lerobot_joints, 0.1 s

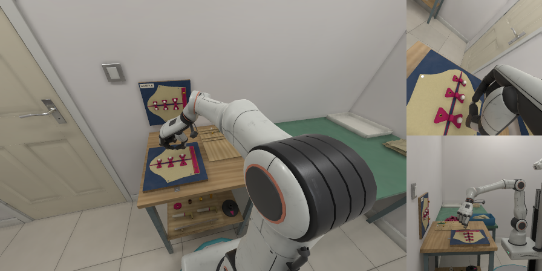R joints -5 -1 106 18 67 -106, 562 153 84, 17 -6 -98, 29 96 -1, 0, tips 25 52 155, 26 80 157, 9 64 89, -14 61 80, -31 59 73. Torso joints 271. Base. Head -14 37. Camera 26 136 553, 78 -19 -60, -24 -97 0
{"j1.pos": -4.5, "j2.pos": -0.6, "j3.pos": 105.6, "j4.pos": 18.1, "j5.pos": 67.4, "j6.pos": -106.2, "grip.pos": 0, "thumb_x.pos": 24.6, "thumb_y.pos": 52.4, "thumb_z.pos": 155.3, "index_x.pos": 25.8, "index_y.pos": 79.7, "index_z.pos": 157.2, "middle_x.pos": 9.4, "middle_y.pos": 64.1, "middle_z.pos": 89.4, "ring_x.pos": -14.1, "ring_y.pos": 60.5, "ring_z.pos": 79.9, "little_x.pos": -31.2, "little_y.pos": 59.2, "little_z.pos": 72.9, "t1.pos": 271.2, "forward.pos": 0.0, "left.pos": 0.0, "turn_left.pos": 0.0, "pan.pos": -13.6, "tilt.pos": 36.6}

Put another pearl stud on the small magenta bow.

{"j1.pos": -11.7, "j2.pos": -2.5, "j3.pos": 109.9, "j4.pos": 20.3, "j5.pos": 60.2, "j6.pos": -99.3, "grip.pos": 0, "thumb_x.pos": 26.5, "thumb_y.pos": 65.1, "thumb_z.pos": 149.0, "index_x.pos": 27.8, "index_y.pos": 68.6, "index_z.pos": 151.0, "middle_x.pos": 9.4, "middle_y.pos": 64.2, "middle_z.pos": 89.3, "ring_x.pos": -14.2, "ring_y.pos": 60.6, "ring_z.pos": 79.9, "little_x.pos": -30.3, "little_y.pos": 58.7, "little_z.pos": 73.5, "t1.pos": 271.2, "forward.pos": 0.0, "left.pos": 0.1, "turn_left.pos": 0.0, "pan.pos": -13.6, "tilt.pos": 36.6}
